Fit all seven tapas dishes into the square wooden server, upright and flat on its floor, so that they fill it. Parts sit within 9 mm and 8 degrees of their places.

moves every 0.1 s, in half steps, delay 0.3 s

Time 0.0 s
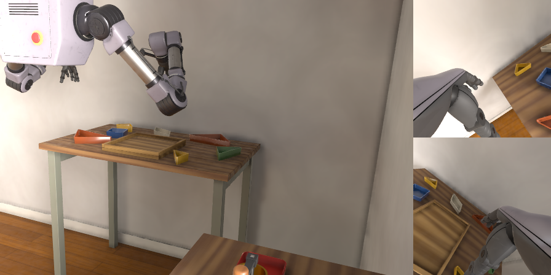C514 R458549657500600500536500593096t515488623i526605624m505606625r484606622l460602603e472554577 L315556751500600500464500407096t515512623i526395624m505394625r484394622l460398603e292550662

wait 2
Lr501511501l500502501
Lr504542494l505524507
Lr505563467l511553495
Lr503551447l512560467
Lr501522457l507538454
Lr500504479l502510466
Lr500501493l499499485
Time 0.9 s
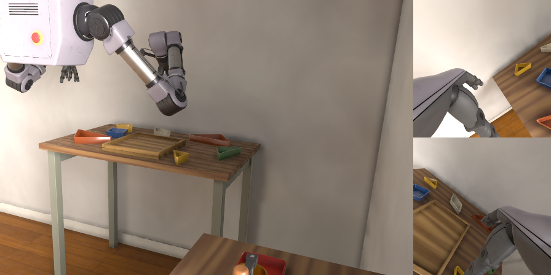C514 R458549657500600500536500593096t515488623i526605624m505606625r484606622l460602603e472554577 L315556751500600500464500407096t515512623i526395624m505394625r489450603l469439606e292550662

Lr500500495l500499493
B499496498
B497486493
B494473485
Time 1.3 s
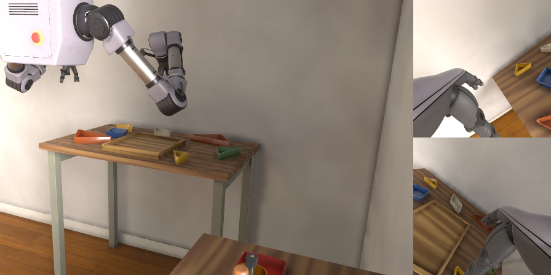C514 R458549657500600500536500593096t515488623i526605624m505606625r484606622l460602603e472554577 L315556751500600500464500407096t515512623i526395624m505394625r489461569l473462563e292550662

B491459477
B488448471
B487441468
B486437466
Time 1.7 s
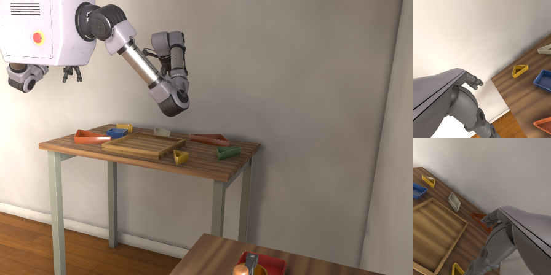C514 R466549651500600500538500592096t515488623i526605624m505606625r484606622l460602603e480554567 L326555749500600500461500408096t515512623i526395624m505394625r489460566l473462559e304550659

B485437465
B486440466
B487445469
B490455475
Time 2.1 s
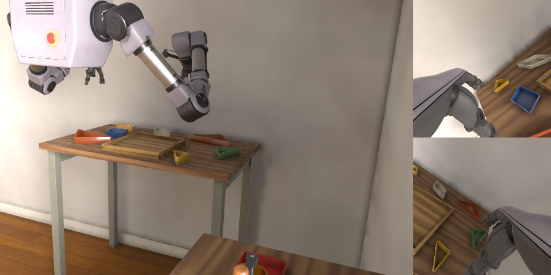C514 R494549626500600500547500588096t515488623i526605624m505606625r484606622l460602603e500554541 L363556737500600500453500412096t515512623i526395624m505394625r489460566l473462559e333550649

B492466481
B496480489
hold
hold
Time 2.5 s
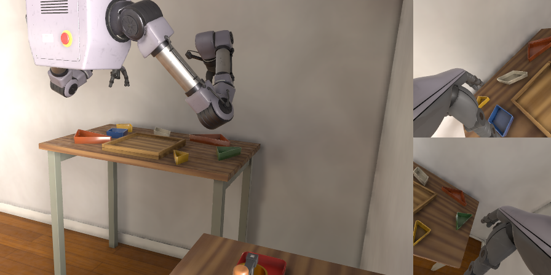C514 R516549602500600500554500584096t515488623i526605624m505606625r484606622l460602603e514553519 L395556723500600500446500416096t515512623i526395624m505394625r489460566l473462559e356550639

hold
hold
hold
hold
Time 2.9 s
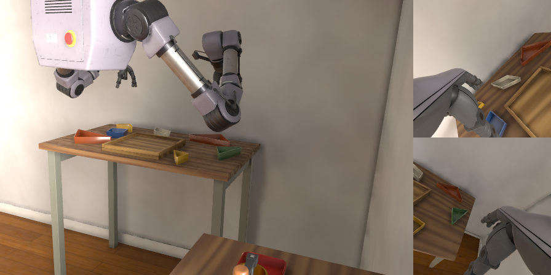C514 R518549599500600500555500584096t515488623i526605624m505606625r484606622l460602603e515554518 L399556722500600500445500417096t515512623i526395624m505394625r489460566l473462559e357550639

hold
R500502496 L488508499498500502500t500497501i500502501m500503500
R502502494498500498500 L474520500496500504500t500494501i499506501m500506500
R503506486496500496500 L448540502489502507500t500491501i499509501m500509500
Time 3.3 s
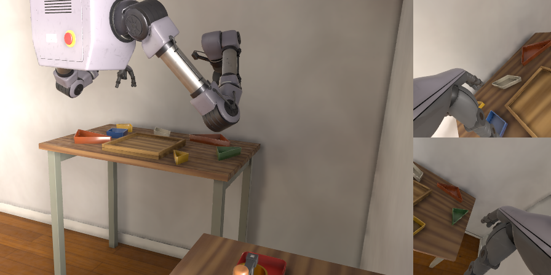C514 R518549599500600500555500584096t515488623i526605624m505606625r484606622l460602603e515554518 L399556721500600500445500417096t515512623i526395624m505394625r489460566l473462559e357550639

R503506482494500496500 L423558504485502509500t500490500i499510500m500510500
R504510474494500494500 L397576504481502513500t500490500i499510500m500511500
R506510470493500491500 L381586503477502516500t500490500i499510500m500511500
R507510468493500491500 L380592500477502516500t500489500i499510500m500511500
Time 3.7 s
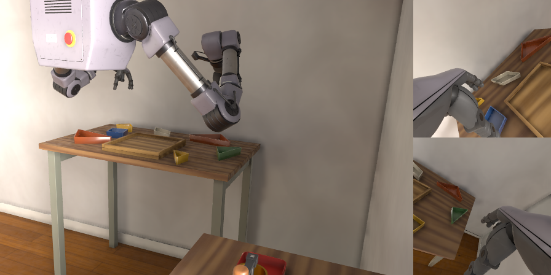C514 R519550597502600499555500584096t515488623i526605624m505606625r484606622l460602603e516553515 L392561721496600495444494417088t515504624i525403626m505401625r489460566l473462559e349549638

R506510470493498491500 L396590502481502513500t500489500i499510500m500511500
R505510468491498491500 L420592502485502511500t500488500i499511500m500511500
R505510468491498491500 L444592502489500509500t500489500i499511500m500511500
R504506470491498491500 L472590502t500490500i499511500m500511500
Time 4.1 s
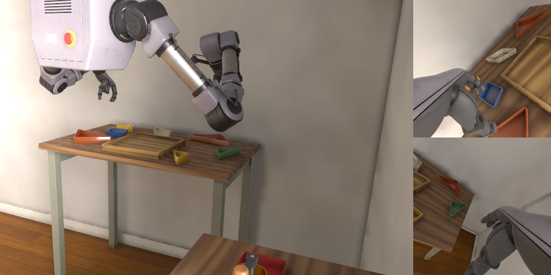C514 R520552591507600494555501584096t515488623i526605624m505606625r484606622l460602603e518551508 L368579722486597480445476420061t515492624i524416626m505415625r489460566l473462559e338545637

R504506470493498493500 L490588499t500491500i499506500m500505500
R502506474493498493500 L500580500t500498500i500505500m500505500
R504506478494498494500 L502570500t500497500
R501504486496500496500 L502546502t500498499i500504499m500502499
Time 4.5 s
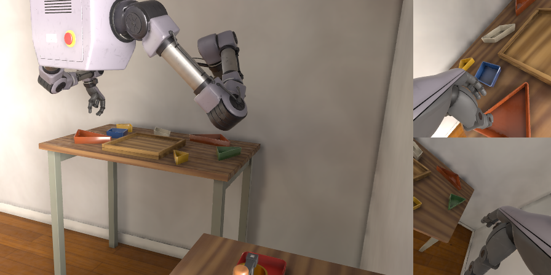C514 R521554584514598488554503584096t515488623i526605624m505606625r484606622l460602603e519548502 L358598722482595473446467422035t515479624i523429626m505429625r489460566l473462559e341547637

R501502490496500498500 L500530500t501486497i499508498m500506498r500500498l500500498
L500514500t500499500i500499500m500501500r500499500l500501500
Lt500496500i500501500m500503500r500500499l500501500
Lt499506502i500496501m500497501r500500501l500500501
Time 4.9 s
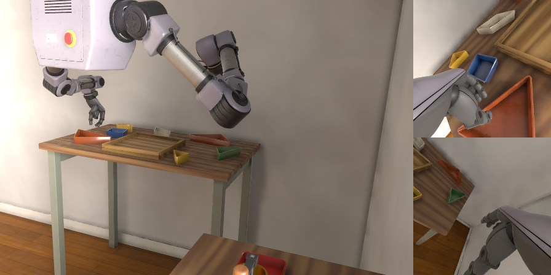C514 R522555580517597485553504585096t515488623i526605624m505606625r484606622l460602603e520546499 L358610721481595473446467422026t515474624i522434625m505432625r489460566l473462559e345549637

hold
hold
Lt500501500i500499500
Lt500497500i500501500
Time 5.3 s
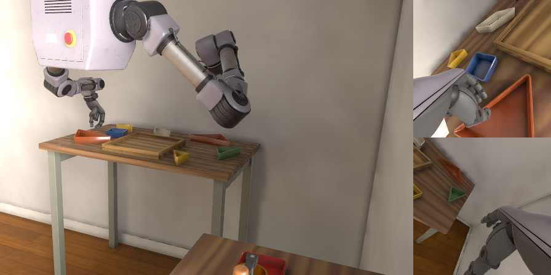C514 R522555580518597484553505585096t515488623i526605624m505606625r484606622l460602603e520546499 L358611722481595474446468422023t515472624i522434625m505434625r489460566l473463559e346549637

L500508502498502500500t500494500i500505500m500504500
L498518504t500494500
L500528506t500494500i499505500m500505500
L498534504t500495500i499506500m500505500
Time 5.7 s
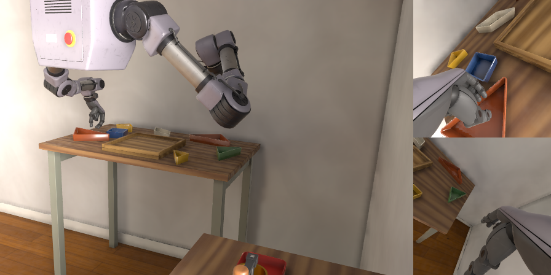C514 R522555580518597484553505585096t515488623i526605624m505606625r484606622l460602603e520546499 L358611722481595474446468422024t515472625i522434625m505432625r489460566l473462559e346549637

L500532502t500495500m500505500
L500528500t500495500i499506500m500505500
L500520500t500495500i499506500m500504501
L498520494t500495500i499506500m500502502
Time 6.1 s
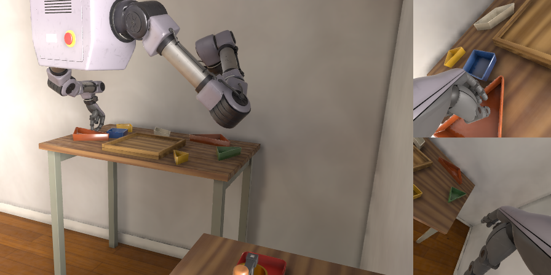C514 R522555580518597484553505585096t515488623i526605624m505606625r484606622l460602603e520546499 L357617722481594473445467423011t515465625i522441626m505439625r489460566l473462559e350548639

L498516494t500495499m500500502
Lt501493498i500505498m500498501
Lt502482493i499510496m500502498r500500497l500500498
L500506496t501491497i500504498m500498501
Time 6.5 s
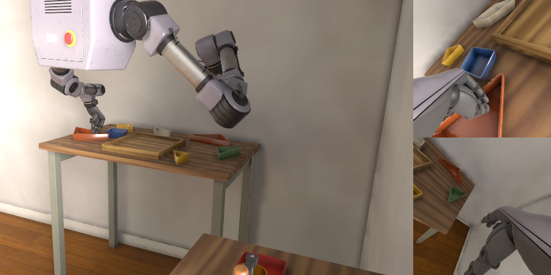C514 R522555580518597484553505585096t515488623i526605624m505606625r484606622l460602603e520546499 L357620723481595474445468423000t515460625i521447626m505451623r489460566l473462559e352547640

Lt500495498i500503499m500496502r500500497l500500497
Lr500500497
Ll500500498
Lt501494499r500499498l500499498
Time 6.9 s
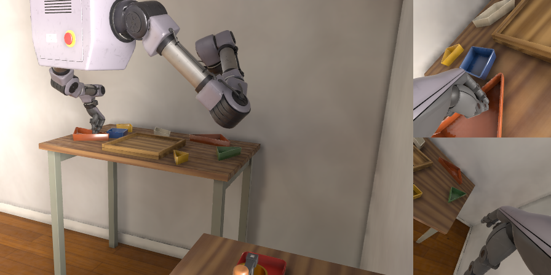C514 R522555580518597484553505585096t515488623i526605624m505606625r484606622l460602603e520546499 L357621723481595474445468423000t515458624i521448625m505453622r489460563l473462558e352547640

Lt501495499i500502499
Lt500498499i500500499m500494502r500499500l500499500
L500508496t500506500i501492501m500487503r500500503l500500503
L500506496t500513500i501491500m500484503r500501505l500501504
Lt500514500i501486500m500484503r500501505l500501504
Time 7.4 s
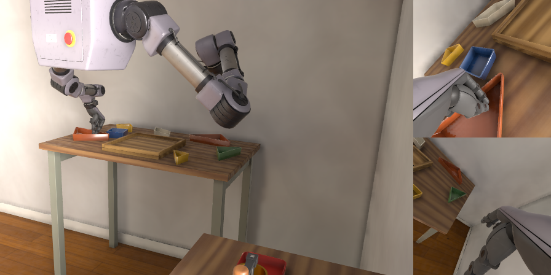C514 R522555580518597484553505585096t515488623i526605624m505606625r484606622l460602603e520546499 L357621723481595474445468423000t515459625i521448625m505452623r488459560l473462554e352547640

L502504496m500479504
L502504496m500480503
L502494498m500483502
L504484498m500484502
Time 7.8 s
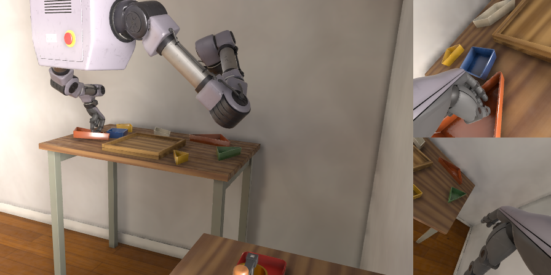C514 R522555580518597484553505585096t515488623i526605624m505606625r484606622l460602603e520546499 L357620723481595474445468423016t515471625i522437625m505443623r489460566l473462559e352548640

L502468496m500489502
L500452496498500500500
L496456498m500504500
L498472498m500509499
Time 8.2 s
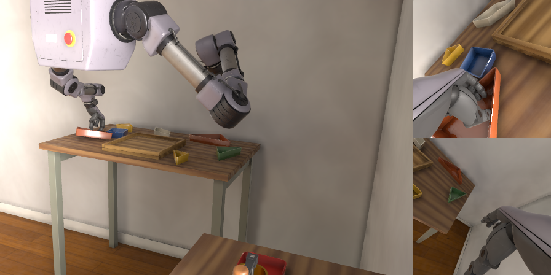C514 R522555580518597484553505585096t515488623i526605624m505606625r484606622l460602603e520546499 L358618723481595473445468423029t515473624i522433625m505426625r489460566l473462559e350548639

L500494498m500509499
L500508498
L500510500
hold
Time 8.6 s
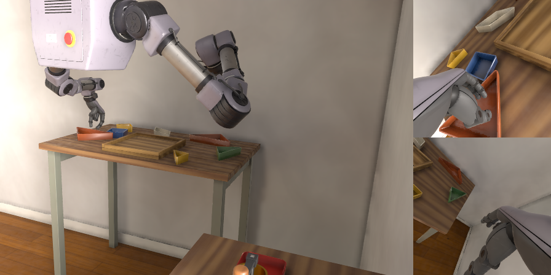C514 R522555580518597484553505585096t515488623i526605624m505606625r484606622l460602603e520546499 L357611722481594473445467423028t515474624i522433625m505429625r489460566l473462559e346548638

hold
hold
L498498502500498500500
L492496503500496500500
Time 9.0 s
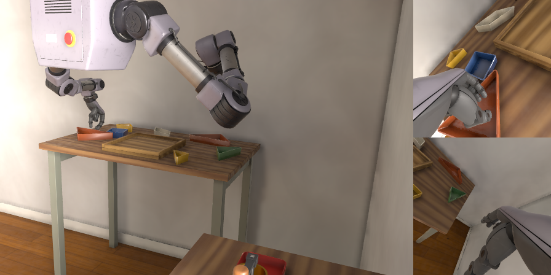C514 R522555580518597484553505585096t515488623i526605624m505606625r484606622l460602603e520546499 L357612722481594473445467423027t515474624i522433625m505432625r489460566l473462559e347548638

L475496510500490500500
L463498517502484500500
L461498517502484500500
L469500512500488502500
L483500507500492502500
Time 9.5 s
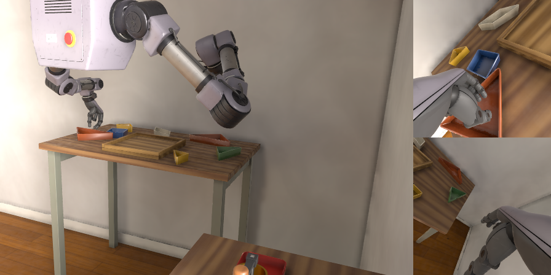C514 R522555580518597484553505585096t515488623i526605624m505606625r484606622l460602603e520546499 L353612724483594472451467419027t515474624i522433625m505432625r489460566l473462559e346546639

hold
hold
hold
B504502500
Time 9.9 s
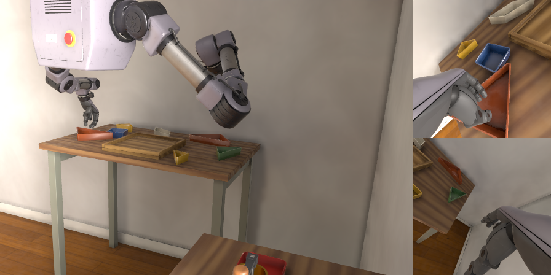C514 R522555580518597484553505585096t515488623i526605624m505606625r484606622l460602603e520546499 L349612726484594471456467416027t515474624i522433625m505432625r489460566l473462559e346545641

B516505501
B530508502
B538509503
B533508502
B518505501
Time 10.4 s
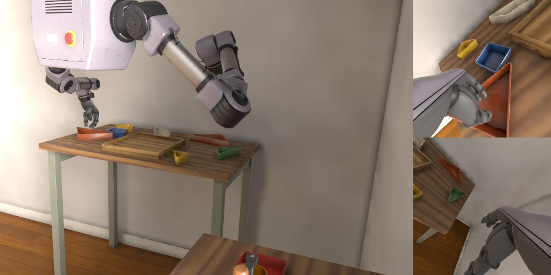C514 R522555583517597484553505585096t515488623i526605624m505606625r484606622l460602603e522546505 L349612728484594471456467417027t515474624i522433625m505432625r489460566l473462559e347545646

hold
hold
hold
hold
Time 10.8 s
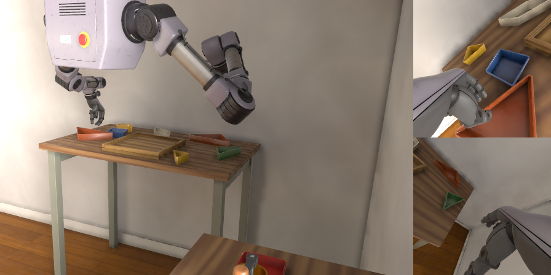C514 R527555596518597484553504585096t515488623i526605624m505606625r484606622l460602603e525546515 L353611741484594471456467416027t515474624i522433625m505432625r489460566l473462559e350545655

hold
hold
L500510500t500499500i500501500
L500522500t500496500i500504500m500504500
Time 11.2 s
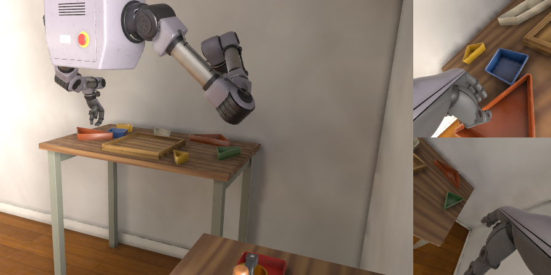C514 R526555595518597484553505585096t515488623i526605624m505606625r484606622l460602603e525546514 L352612740484594471456467416027t515474624i522433625m505432625r489460566l473462559e350545655

L502530500t500495500i500505500
L500532500t500495500i500505500m500505500
L500530502500502498500t500496500i500505500m500505500
L500526500t500496500i500505500m500505500
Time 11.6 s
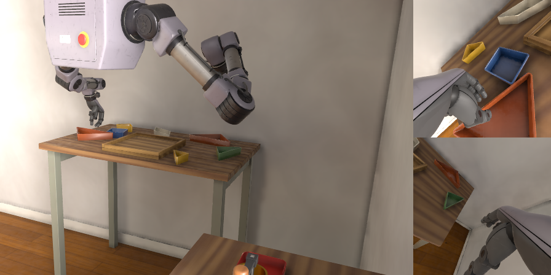C514 R526555595518597484553505585096t515488623i526605624m505606625r484606622l460602603e525546514 L352615740484594471456467416023t515472624i522435625m505434625r489460566l473462559e352544656

L502518500502500500500t500496500i500505500m500505500
L500510500t500495500i500505500m500505500
Lt500495500i500505500m500505500
Lt500495500i499506500m500505500
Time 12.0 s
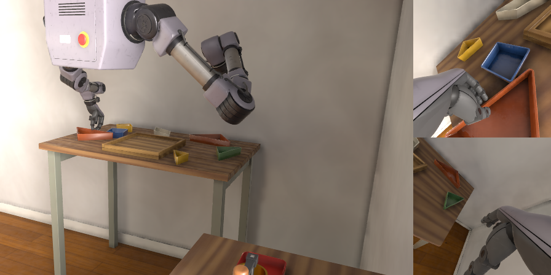C514 R526555595518597484553505585096t515488623i526605624m505606625r484606622l460602603e525546514 L352620740485594471455467417011t515467624i521441625m505440625r489460566l473462559e355543658

L500502500i500500499m500505500
Lt501492497i500505498m500503498
Lt502478491i499512495m500509495r500500497l500500498
Lt505465482i498518492m500514491
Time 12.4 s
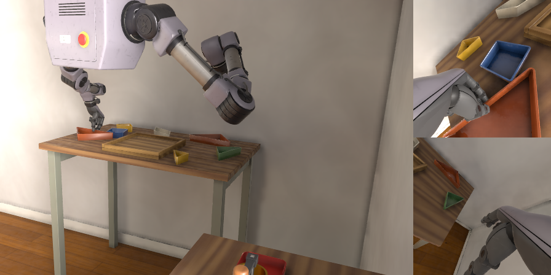C514 R526555595518597484553505585096t515488623i526605624m505606625r484606622l460602603e525546514 L353621740485595472456468416003t515463625i521445626m505446626r489460566l473462559e356543658

Lt505463479i498520490m500516490r500500497l500500497
Lt506463479i498520490m500517490r500500497
L500498500r500500497l500500498
L500490500r500500497l500500498
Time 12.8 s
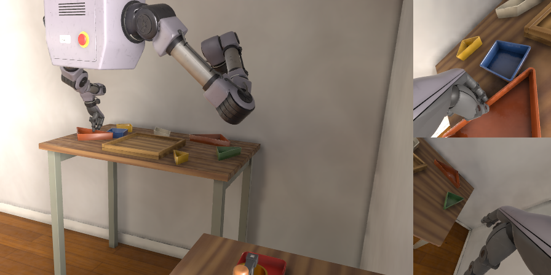C514 R526555595518597484553505585096t515488623i526605624m505606625r484606622l460602603e525546514 L353621740485595471456468416000t515461624i521446625m505447625r489460564l473462558e356543658

L500476500r500500497l500500498
L500452500498498500500
L504432498498494500500r500499497l500499498
L519424493500480500500
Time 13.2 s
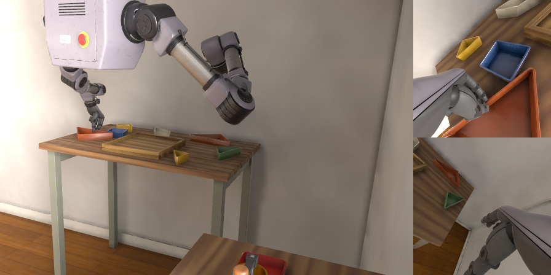C514 R526555595518597484553505585096t515488623i526605624m505606625r484606622l460602603e525546514 L353620740485595472456468416000t515461624i521447625m505447625r489460560l473462555e354544657

L537428485500464500500
L560448473498444500500r500499499l500499498
L575470466498428500500
L585486461498416500500
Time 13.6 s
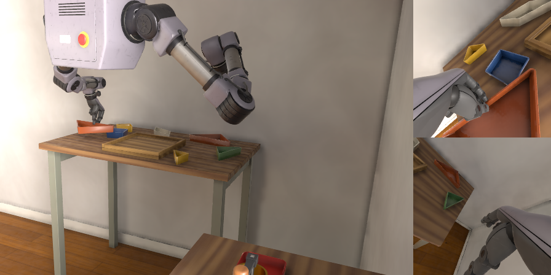C514 R526555595518597484553505585096t515488623i526605624m505606625r484606622l460602603e525546514 L355607739488595471464468412000t515461624i521447625m505447625r488459557l473461553e346548651

L592494457498410500500
L592498459498410500500
L594498457498410500500
L594498457498412498500
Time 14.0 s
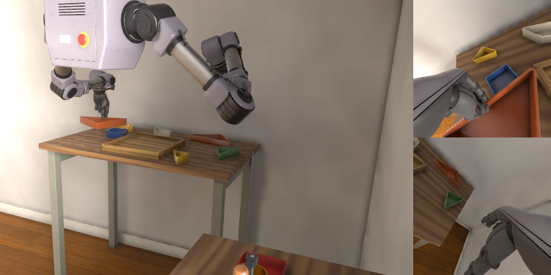C514 R526555595518597484553505585096t515488623i526605624m505606625r484606622l460602603e525546514 L371602731504595468513468406000t515461624i521447625m505447625r488458556l472461551e354557643

L590500457498414498500
L577500464498426500500
L560502473498444500500
L539506483498464500500
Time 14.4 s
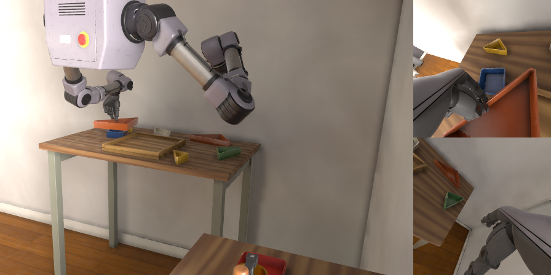C514 R526555595518597484553505585096t515488623i526605624m505606625r484606622l460602603e525546514 L390602722523595477566468432000t515461624i521447625m505447625r488458556l472461551e373562638

L523510490498480500500
L508508497498492498500
L502502500498498498500
hold
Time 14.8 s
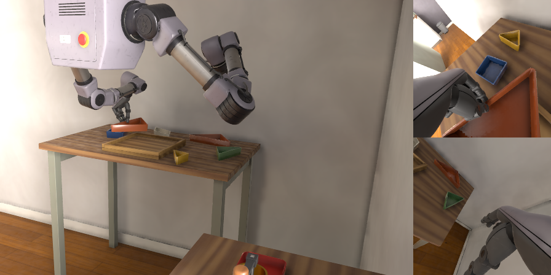C514 R526555595518597484553505585096t515488623i526605624m505606625r484606622l460602603e525546514 L402603717529595487586468460000t515461624i521447625m505447625r488458556l472461551e383562636

hold
B499500500
B490497499
B477494498
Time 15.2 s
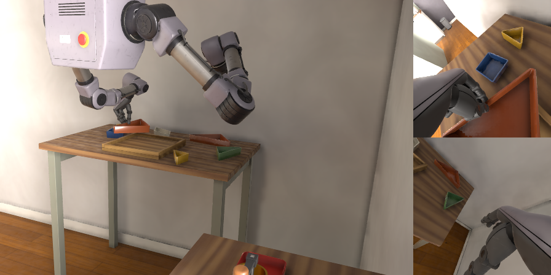C514 R526555595518597484553505585096t515488623i526605624m505606625r484606622l460602603e525546514 L402604716530594486587467462000t515461624i521447625m505447625r488458556l472461551e383562636

B465491497
B464490498
B473493498
hold
